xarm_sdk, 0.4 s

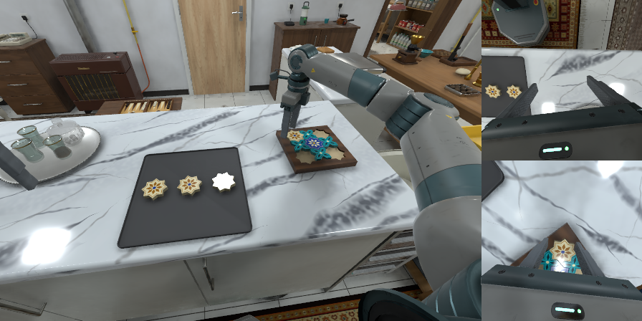R 693 -392 955, 0 0 -100, 62 -79 0, 69. L 503 378 1102, 0 0 -100, 0 100 0, 128. Base. Head -17 44. Camera 134 -24 1414, 68 -21 -70, -29 -96 0
right.set_servo_cartesian([693.4, -391.6, 955.3, 179.9, 0.1, 38.1])
right.set_gripper_position(461)
left.set_servo_cartesian([502.8, 377.9, 1102.0, -179.9, -0.1, 180.0])
left.set_gripper_position(850)
base.move(0.0, 0.0, 0.0)
head.move(-17.0, 44.1)

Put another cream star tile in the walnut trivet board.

right.set_servo_cartesian([652.6, -321.6, 979.0, 179.9, 0.1, 43.6])
left.set_servo_cartesian([502.7, 377.8, 1102.1, -180.0, -0.1, 180.0])
base.move(0.0, 0.1, 0.0)
head.move(-16.9, 44.1)
